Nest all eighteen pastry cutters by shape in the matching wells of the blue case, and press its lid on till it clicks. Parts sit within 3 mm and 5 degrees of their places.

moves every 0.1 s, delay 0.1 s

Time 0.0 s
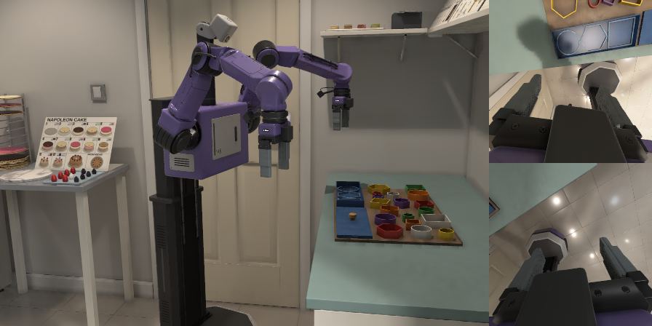C512 R518573573500600500450500413094e472498641 L597572764500600500450500413094e519496739

hold
B500500497
B500500490
B500500478
R499500499 B500500466
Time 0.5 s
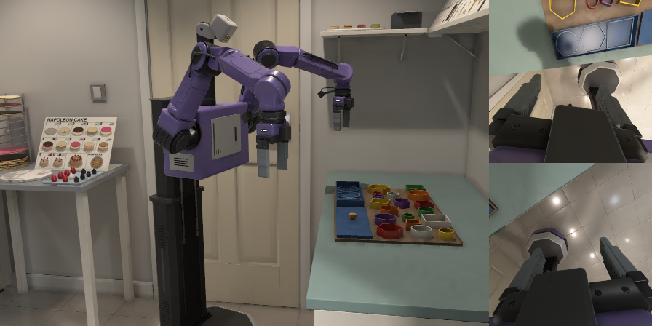C512 R516573572500600500449500414094e471498641 L597572762500600500449500414094e519496738

L499499498 B500500455
R498500499 B500500446
R498500499 L500500498 B500500438
L500500499 B500500430
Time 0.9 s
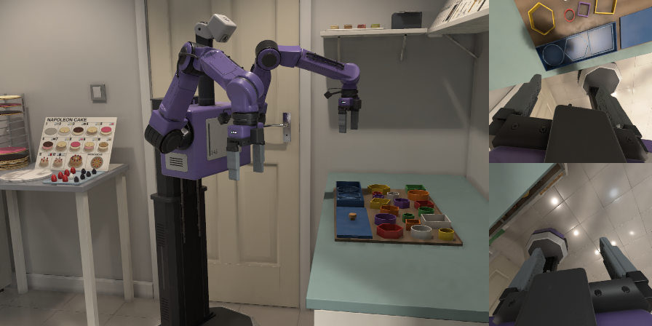C512 R496573565500600500439500421094e462498639 L601572742500600500439500421094e521496731

B500500424
R499500500 B500500418
L499499499 B500500415
B500500413
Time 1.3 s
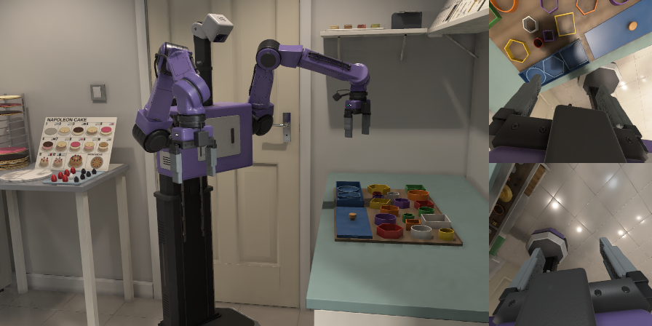C512 R461573560500600500423500436094e445498639 L602572710500600500423500436094e521496717

B500500413
B500500414
B500500416
B500500420
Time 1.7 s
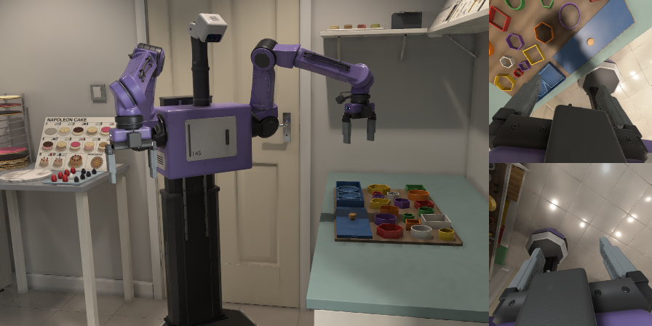C512 R422573562500600500410500456094e425498643 L595572675500600500410500456094e518496700

B500500426
B500500434
L501500501 B500500442
B500500451
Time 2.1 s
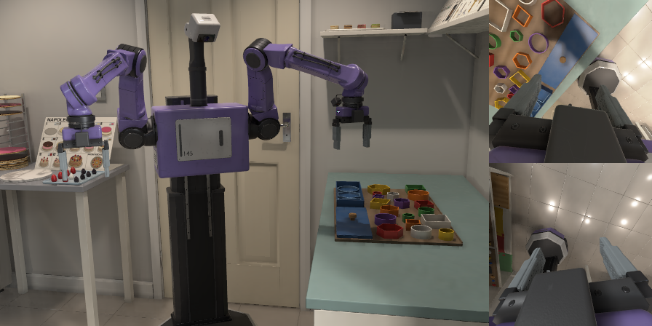C512 R391573572500600500403500475094e409498651 L583571647500600500403500475094e512496687

R501500500 B500500461
L501500501 B500500472
R502500500 B500500484
R503499499 L502501502
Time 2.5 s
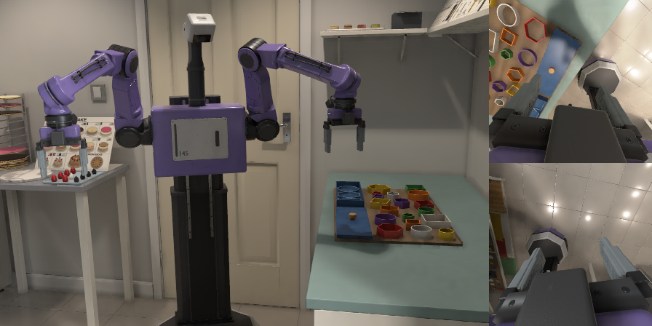C512 R376574579500600500401500485094e401498656 L574571635500600500401500485094e508496681

hold
hold
hold
L499499500
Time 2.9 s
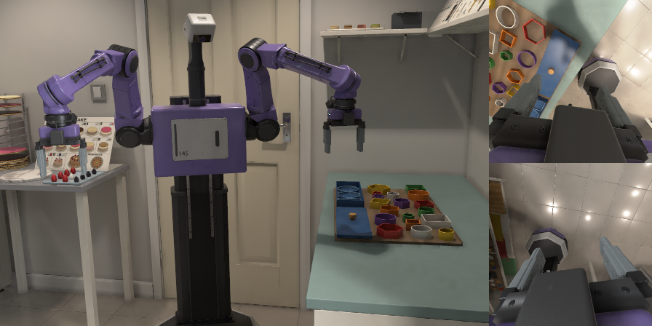C512 R376573579500600500401500485094e401498656 L575572635500600500401500485094e507496680

hold
hold
hold
L511500502500496500500
L524500504500492500500
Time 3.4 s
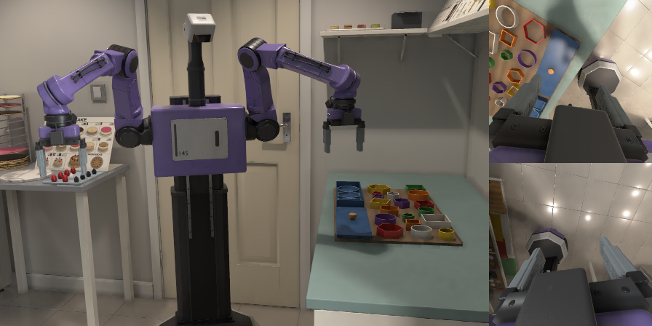C512 R376573579500600500401500485094e401498656 L575572635500600500401500485094e507495680

L541500506500485500500
L553501508499481500500
L561502509499478499500e541509485
L564503510499477499500e543512485
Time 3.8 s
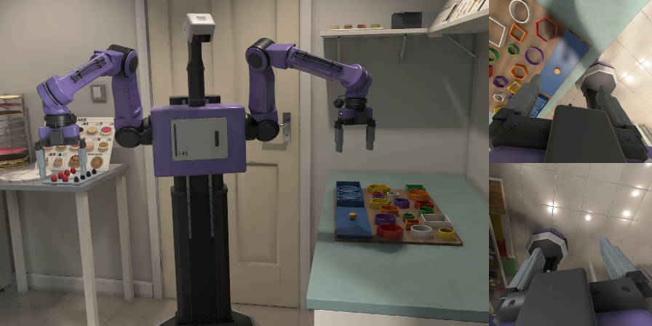C512 R376573579500600500401500485094e401498656 L586571637500600500404500471094e516496678

L564505510500477499500e545516485
L564508510500477499500
L563513509499477498500
L563517509499477498500
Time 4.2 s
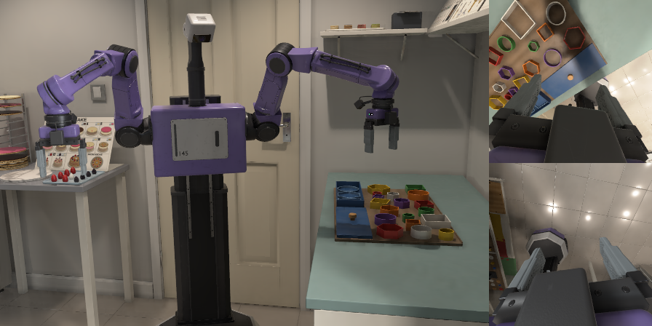C512 R376573579500600500401500485094e401498656 L608573641500600500416500446094e533501674

L561522509499477498500
L559526509499477499500
L556531508499476499500e548539496
L554536508499476499500
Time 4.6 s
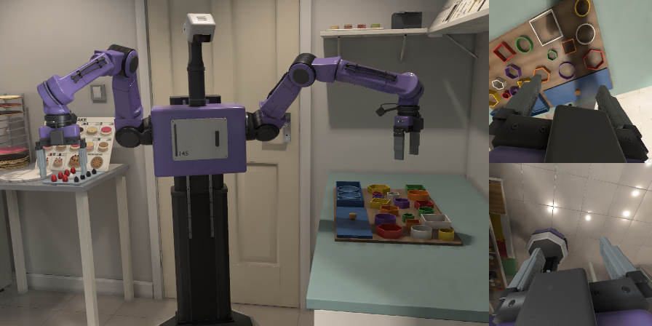C512 R376573579500600500401500485094e401498656 L629580645501600499434500425094e551511673

L549542507499476498500
L544547506499477498500
L535551504499478498500
L527552503499479499500
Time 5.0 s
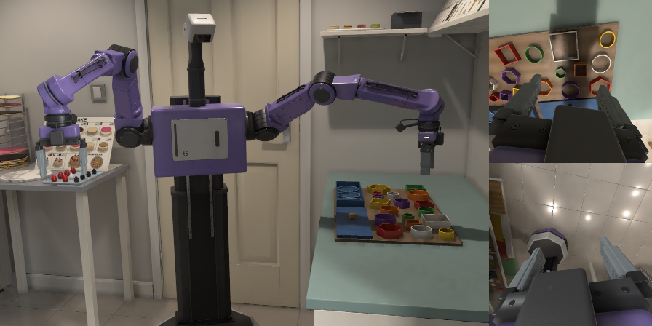C512 R376573579500600500401500485094e401499656 L647594648502600500459501409094e567526673

L517546502499482499500
L509536501499486499500
L503521499
L500509499499497499500
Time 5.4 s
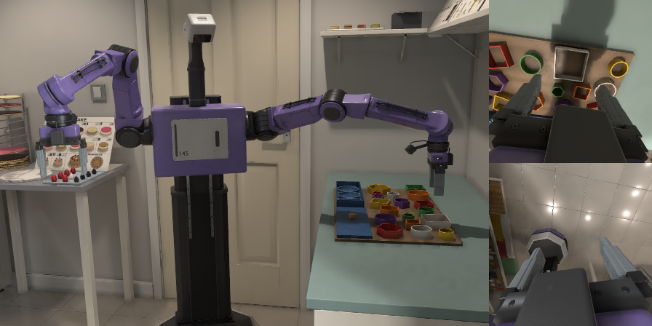C512 R376573579500600500401500485094e401499656 L655610650503600500480501402094e574540674

hold
hold
hold
L501507500500500501460
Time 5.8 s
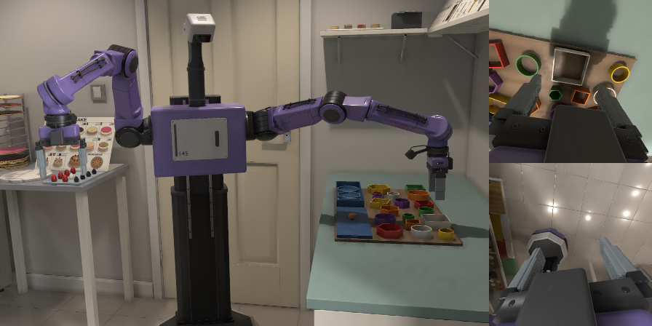C512 R376573579500600500401500485094e401499656 L655613650504600499483500401094e574541674

L502514501500500501460
L502524502500500502460
L502529501500500502483
L501528501
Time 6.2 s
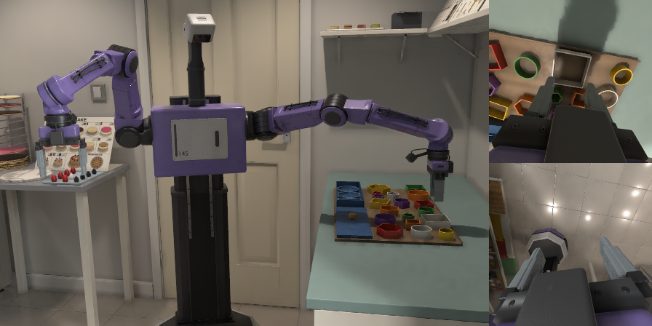C512 R376573579500600500401500485094e401499656 L655617650502600499483500401052e576544675

L501523500501499501500
L500513500500499501500
hold
hold
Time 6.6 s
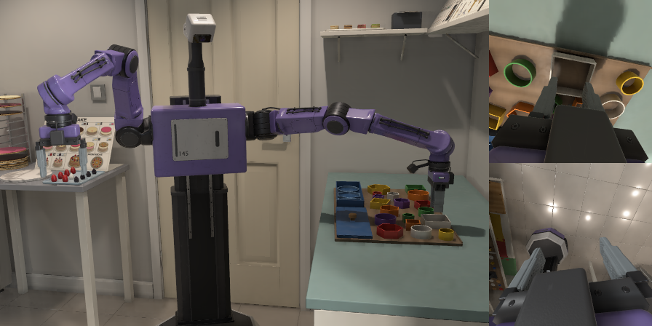C512 R376573579500600500401500485094e401499656 L655625650500600500484500401044e578551676

hold
L500510500
L500519500
L500525501
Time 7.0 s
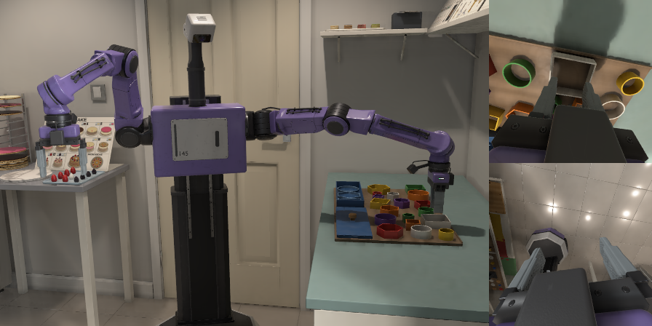C512 R376573579500600500401500485094e401498656 L655626650500600500484500401044e578552676

L500522500
L500516500
L500510499
L500505500
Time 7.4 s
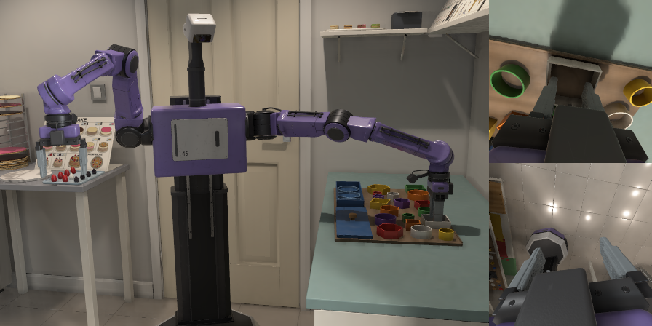C512 R376573579500600500401500485094e401499656 L655634650500600500484500401044e579557677

L500503500500500500517
L500501500
L500501500
hold
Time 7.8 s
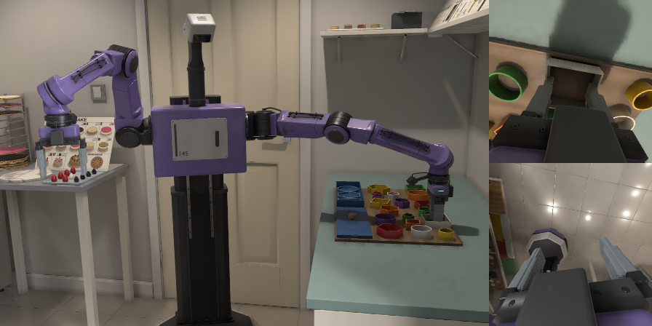C512 R376573579500600500401500485094e401499656 L655636650500600500484500401056e579559677

hold
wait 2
L500486501
L499473501e494479493
L497461503
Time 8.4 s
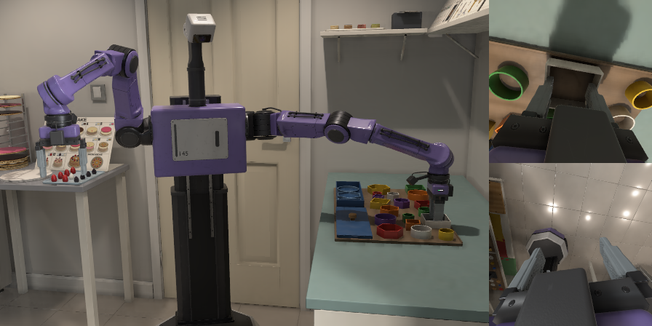C512 R376573579500600500401500485094e401499656 L656634650500600500484500401056e579558677

L492462508
L482472520
L472483533
L463493545
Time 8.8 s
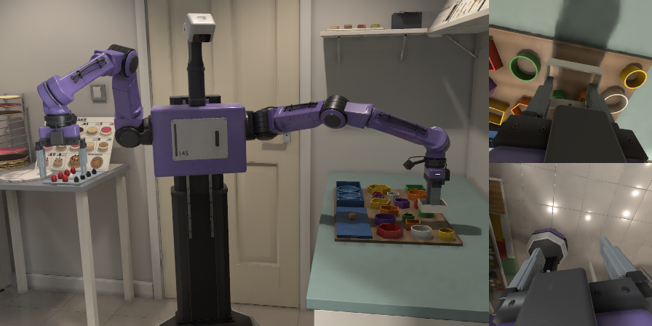C512 R376573579500600500401500485094e401498656 L652622654500600499484499401056e575545673

L458496551
L456499553e472459498
L455500553e474465500
L456501553e477469503
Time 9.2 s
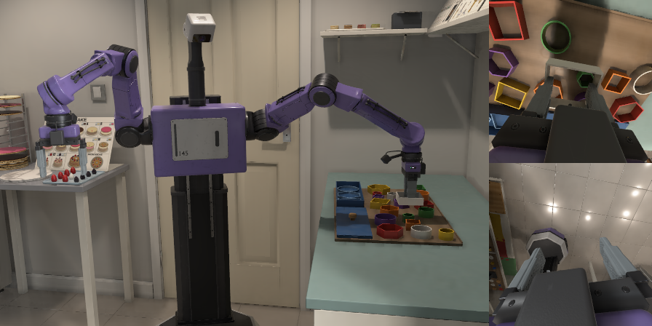C512 R376573579500600500401500485094e401498656 L637621671501600499484499401056e565526671

L456500553e480471507
L456500553e483474510
L455501553e485476512
L456501552e487478514
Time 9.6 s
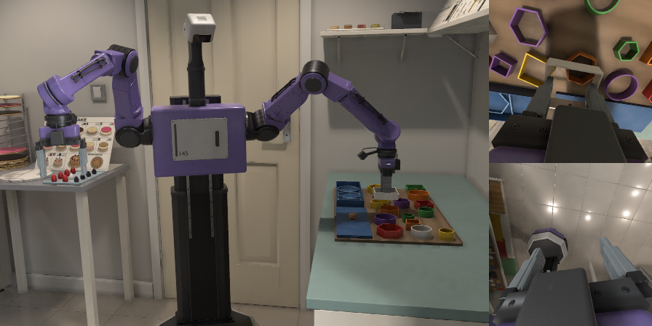C512 R376573579500600500401500485094e401498656 L621621689501600499484499401056e557515673

L456501552e490480515
L458503551e493483517
L460506547e498486518
L468511538e504492516
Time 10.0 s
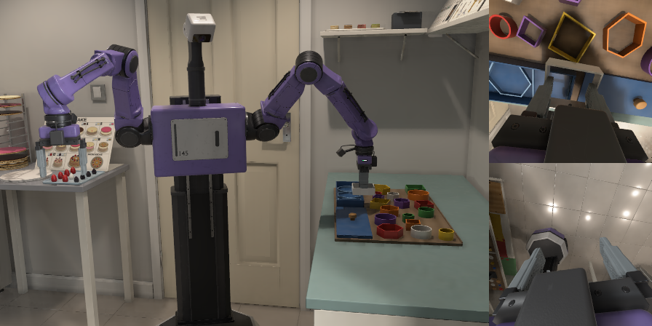C512 R376573579500600500401500485094e401498656 L605621706501600499484499401056e553507678

L477514527e508497513
L488511515
L495506506
hold
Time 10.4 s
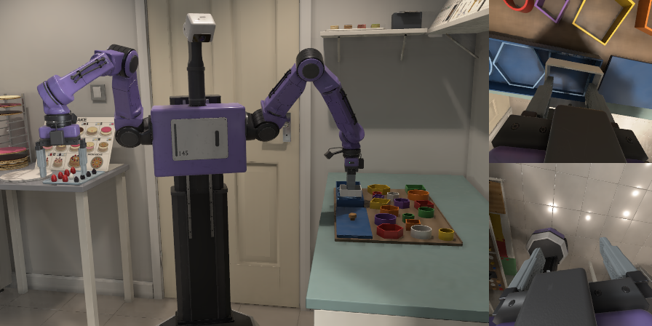C512 R376573579500600500401500485094e401498656 L598625715500600499484499401056e554505684

hold
L500504501
L500509501
L500514501
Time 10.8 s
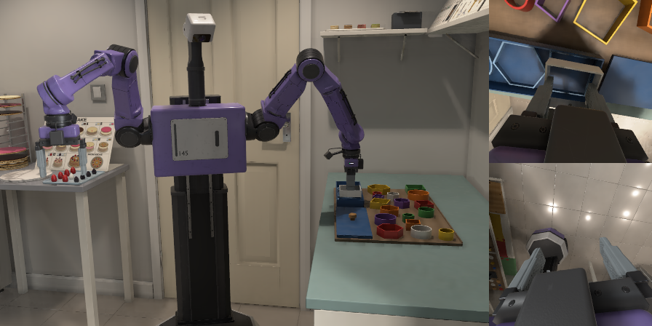C512 R376573579500600500401500485094e401498656 L597626715500600500484500401056e555505684

L500516500
L500517500
L500517500
L501514500500500500500
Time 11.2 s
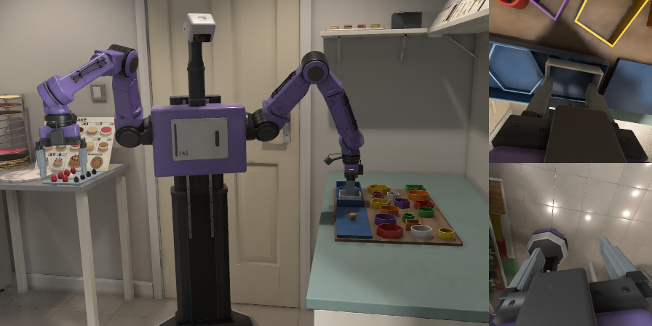C512 R376573579500600500401500485094e401498656 L597632715500600500484500401056e559507686

L500510500
hold
hold
hold
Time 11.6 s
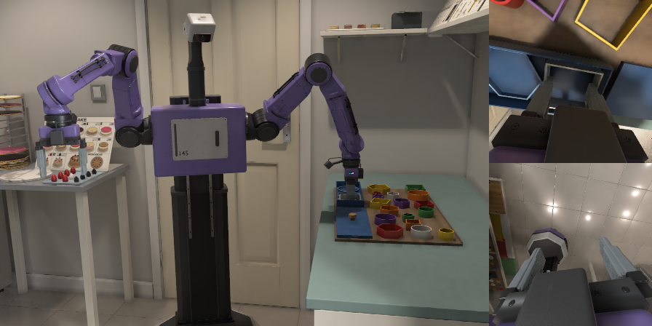C512 R376573579500600500401500485094e401498656 L598635715500600500484500401056e562509688

hold
L500501500500500500490
L500501500500500500490
hold
hold
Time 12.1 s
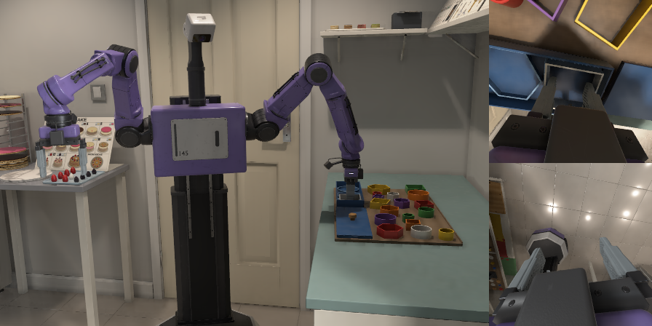C512 R376573579500600500401500485094e401498656 L598635715500600500484500401046e562509688

L500492500
L500478500
L502469501500500499503
L505471503499500497500e481489494
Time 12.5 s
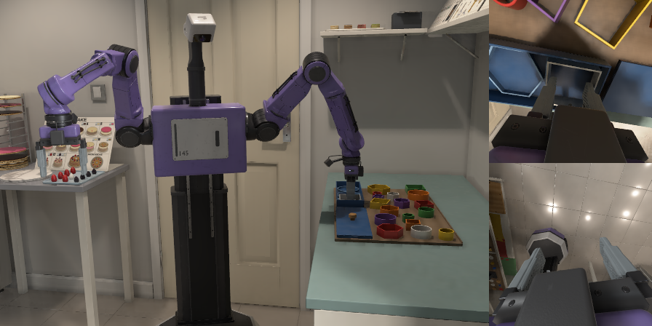C512 R376573579500600500401500485094e401498656 L598631715500600500484500401046e560508687

L516481508499500496500e494496500
L531489515
L546495520500500497486
L555498525500500497500
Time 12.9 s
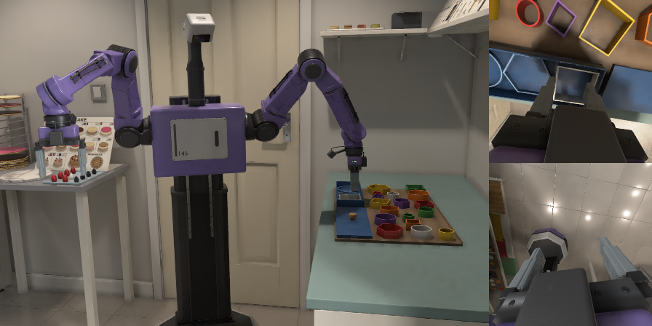C512 R376574579500600500401500485094e401498656 L604624719504600499484500401048e556506686

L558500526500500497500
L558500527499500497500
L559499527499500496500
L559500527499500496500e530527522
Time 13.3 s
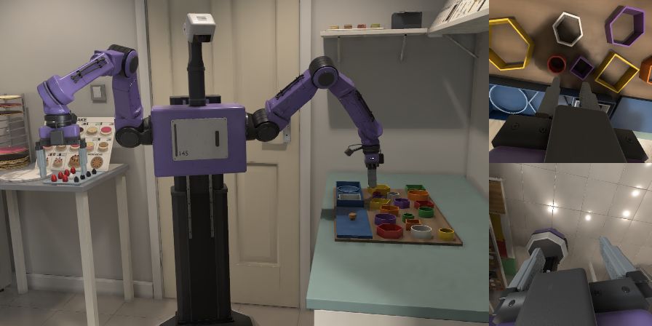C512 R376573579500600500401500485094e401498656 L624624728507600498484499401035e567512693

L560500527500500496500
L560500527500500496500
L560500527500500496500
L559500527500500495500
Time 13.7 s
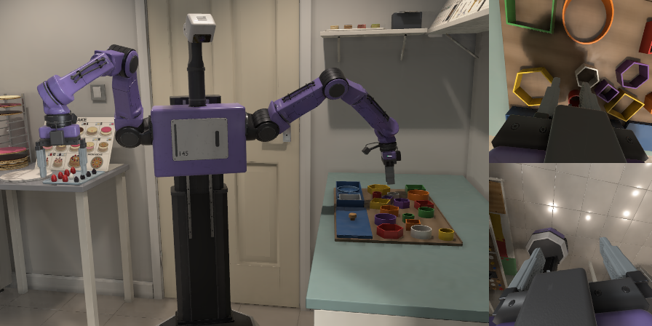C512 R376573579500600500401500485094e401499656 L645623739511599498484500401035e577522701

L558500527
L557500526499500495500e521551533
L550502522e517555532
L540505517499500496500e512552530
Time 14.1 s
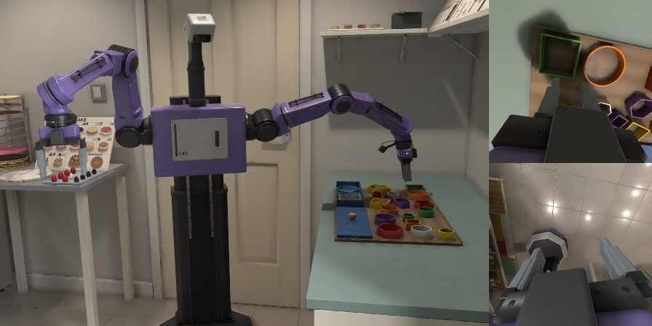C512 R376573579500600500401500485094e401499656 L662623747514599498484500401035e585537713

L526506511e505539523
L513504505500501498500
hold
hold
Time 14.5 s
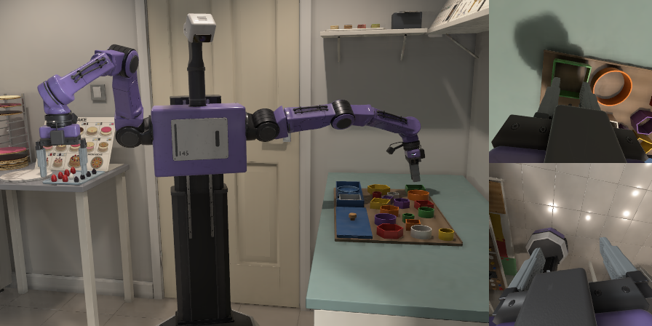C512 R376573579500600500401500485094e401498656 L673625753516599497483500401035e588552722

L500500500
hold
L500505501
L500514501
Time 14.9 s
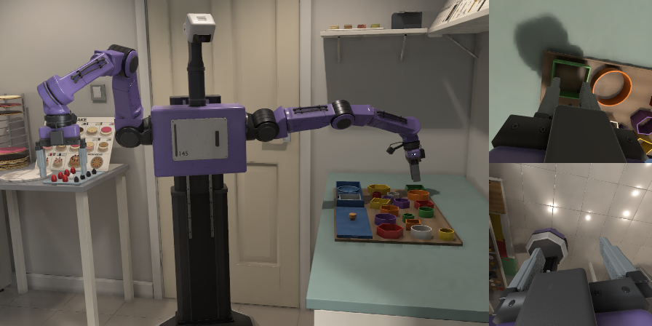C512 R376573579500600500401500485094e401498656 L673625752517599497483500402035e588552722

L500521500500499500500
L500523500
L500519500
L500513500
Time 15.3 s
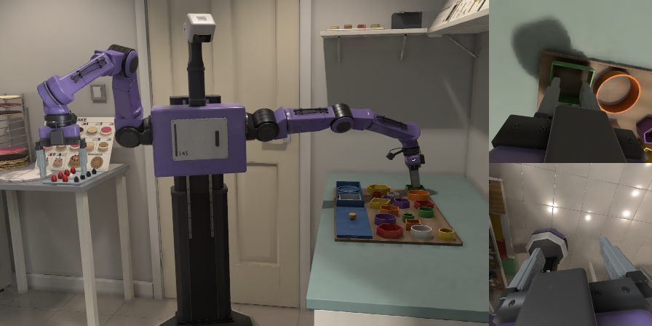C512 R376573579500600500401500485094e401498656 L673632753517599497484500401035e588556724

L499508500
hold
L500502500500500499517
hold
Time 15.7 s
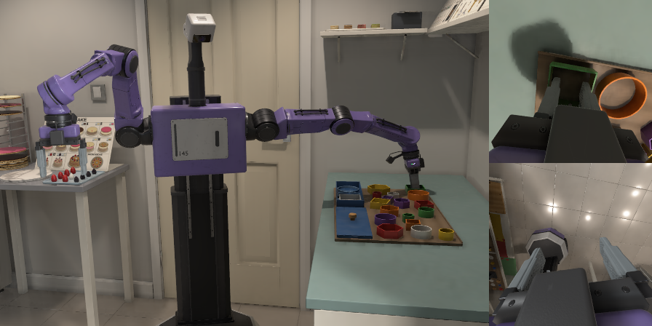C512 R376573579500600500401500485094e401498656 L673635753517599497484500401035e588558725

L500501500
hold
hold
hold
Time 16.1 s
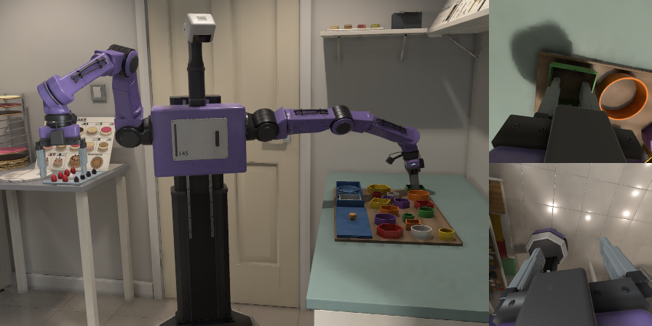C512 R376573579500600500401500485094e401498656 L673635753518598497484500401047e588558724

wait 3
L500486500
L499472500
L496461498500502500500
L490462496500505500500
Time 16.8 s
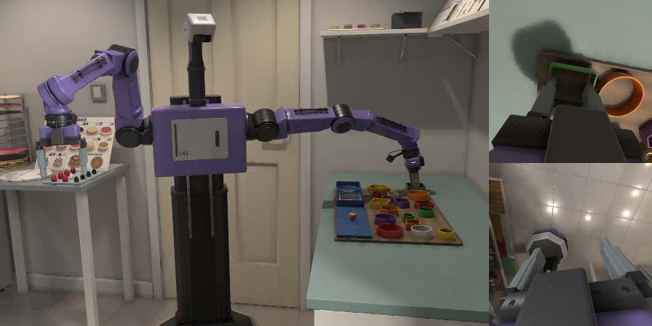C512 R376573579500600500401500485094e401498656 L673632753518598497484500401047e588555723

L480472491500511500500
L470484486500518500500
L462494482500522501500
L459498481500524501500
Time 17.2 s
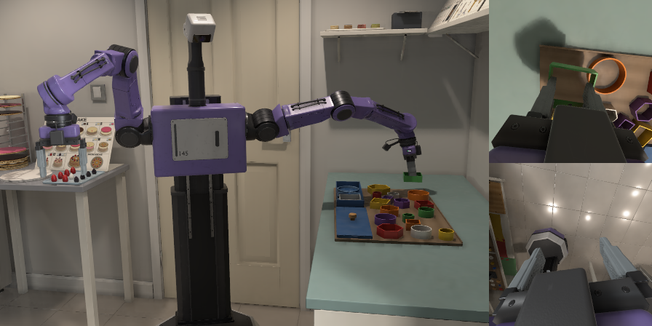C512 R376573579500600500401500485094e401498656 L667621750518598495473500404047e587542715

L458500481500524501500
L458501481500524501500
L459501481500524501500
L459500481500524501500
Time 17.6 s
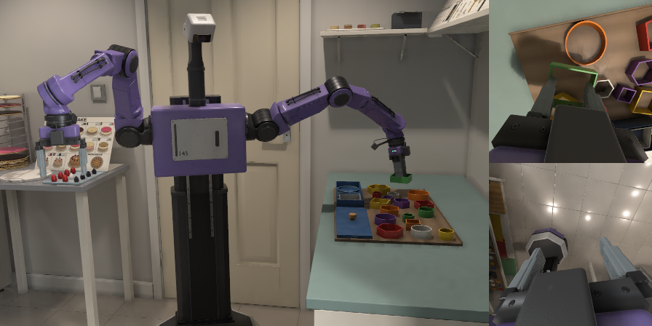C512 R376573579500600500401500485094e401498656 L653620743516598491447500415047e582529707

L459500482500524501500e484477486
L459500482500524501500
L459501481500524501500
L459501480500523500500
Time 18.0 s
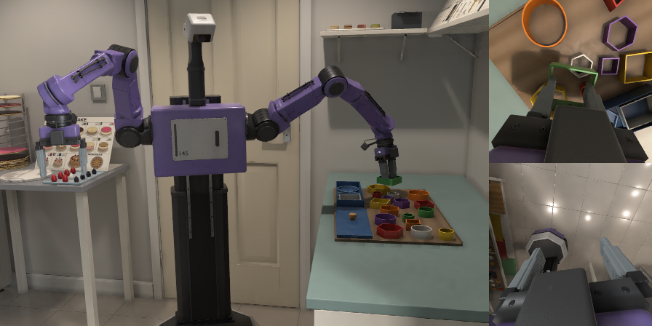C512 R376573579500600500401500485094e401498656 L639620736512598487425500434047e576520702

L459501481500523500500
L459500482500524501500
L459500482500524501500e482485489
L459500481500524501500e483489482
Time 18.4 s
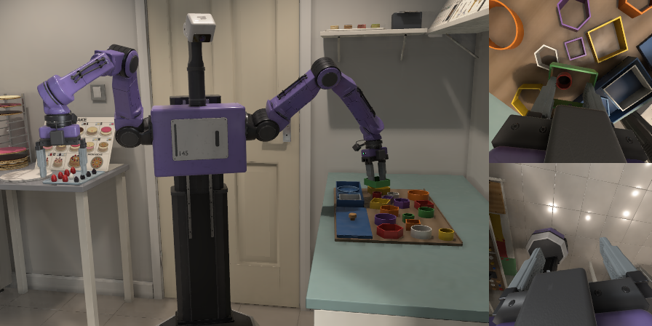C512 R376573579500600500401500485094e401498656 L625620729508598484409501458047e569512699

L459501481500524501500e482491480
L459501481500524501500e482489485
L460503481499523501500e482489491
L461505483499523500500e484489494
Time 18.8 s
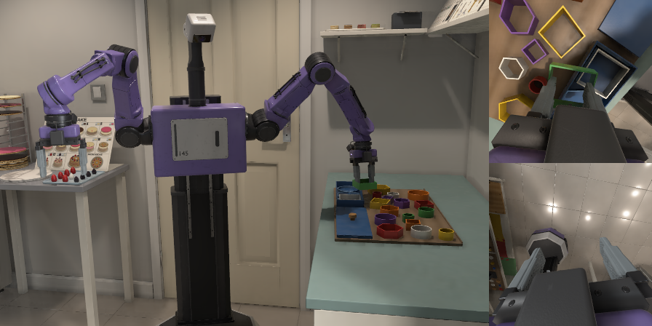C512 R376573579500600500401500485094e401498656 L611621722503598483401500486047e563508693

L467510485499521500500
L474513488500518500500
L485511493500511501500
hold
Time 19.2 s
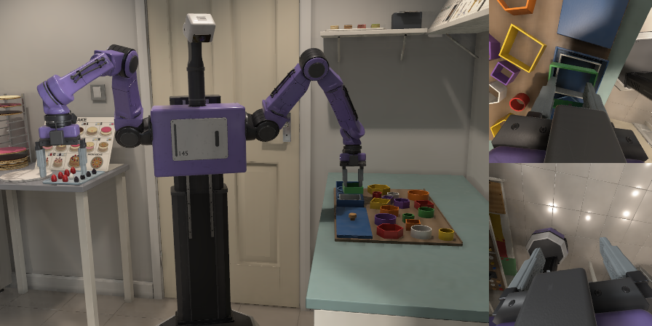C512 R376573579500600500401500485094e401498656 L599623716499598482401501512047e559505692

hold
hold
L499504500
L499508499501499500500
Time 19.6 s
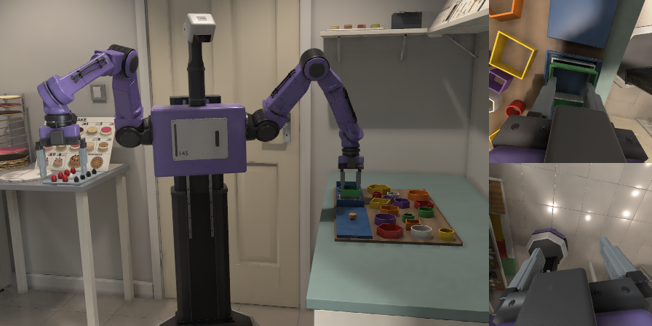C512 R376573579500600500401500485094e401498656 L597625715497598482401500516047e559505692

L499513499
L500516500
L500517500
L500517500
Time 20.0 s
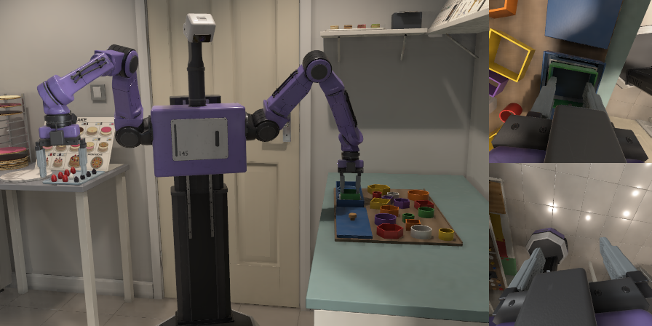C512 R376573579500600500401500485094e401498656 L597630715497598483401500516047e561507692

L500513500
L500510500
hold
hold
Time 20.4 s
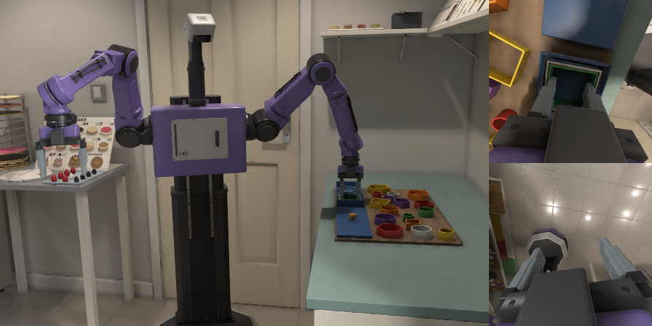C512 R376573579500600500401500485094e401498656 L597634715497598483401500516047e565509695

hold
hold
L500501500500500500490
L500501500500500500490
hold
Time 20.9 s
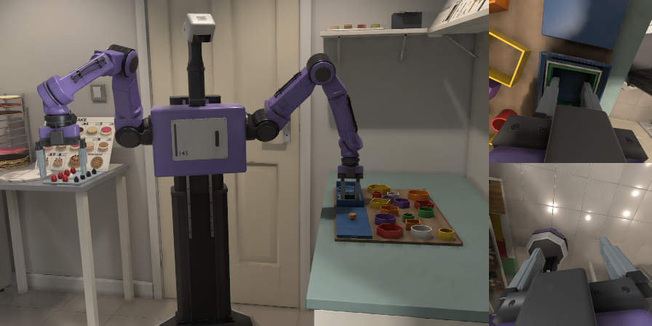C512 R376573579500600500401500485094e401498656 L597634715497598483401500516037e565509695

hold
L499492500
L499478500
L502470499500499500500e480487487
